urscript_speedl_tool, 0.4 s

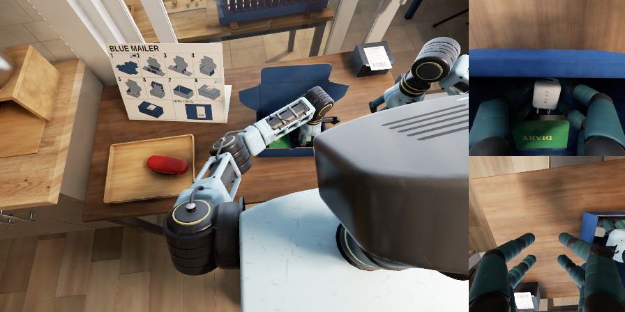R 374 649 384, 0 100 0, -100 0 1, 32, tips 19 -24 131, 19 24 131, -19 24 131, -19 -25 131. L 182 836 429, 0 100 0, -1 0 -100, 31, tips 19 24 131, 19 -23 131, -19 -26 131, -19 21 131. Base. Camera 859, -9 91 40, 100 10 0

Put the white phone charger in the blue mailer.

speedl(in_tool([0.000, 0.000, 0.000, 0.00, 0.00, 0.00]), a=5) # right
rq_move(183) # right
set_thumb([0.000, 0.000, 0.000]) # right
set_index([0.000, 0.000, 0.000]) # right
set_middle([0.000, 0.000, 0.000]) # right
set_ring([0.000, 0.000, 0.000]) # right
speedl(in_tool([0.000, 0.000, 0.000, 0.00, 0.00, 0.00]), a=5) # left
rq_move(139) # left
set_thumb([0.000, 0.024, 0.000]) # left
set_index([0.000, -0.027, 0.000]) # left
set_middle([0.000, -0.020, 0.000]) # left
set_ring([0.000, 0.032, 0.001]) # left
set_base([0.000, 0.000, 0.000])
